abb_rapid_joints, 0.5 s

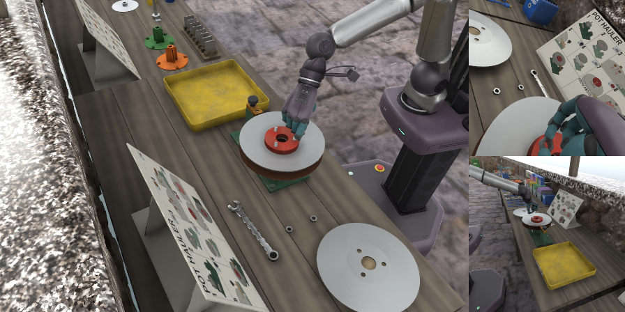R joints -9 20 -1 91 36 45 -63, 563 163 947, 0 0 -100, 63 77 0, 5, tips 18 32 106, 19 60 108, 6 45 62, -10 43 55, -22 42 51. Torso joints 536. Base. Camera 917 863 1674, -16 -66 -73, -97 22 1
MoveAbsJ [-9.2,19.9,-1.1,91.2,35.6,45.4,-62.5], vmax, fine, tool0;
g_MoveTo 5.3;
Set_thumb [18.3,32.2,106.4];
Set_index [19.0,59.7,108.5];
Set_middle [6.3,45.3,62.3];
Set_ring [-10.0,43.1,55.5];
Set_little [-21.8,41.6,50.6];
Set_torso [536.0];
Set_base [0.0,0.0,0.0];

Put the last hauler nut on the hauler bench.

MoveAbsJ [-33.3,15.5,-6.0,98.1,15.6,30.8,-21.4], vmax, fine, tool0;
g_MoveTo 0.0;
Set_thumb [18.3,37.0,103.5];
Set_index [19.2,51.6,104.7];
Set_middle [6.3,44.4,62.8];
Set_ring [-10.1,43.4,55.3];
Set_little [-21.4,41.6,50.6];
Set_base [-0.1,0.0,0.0];
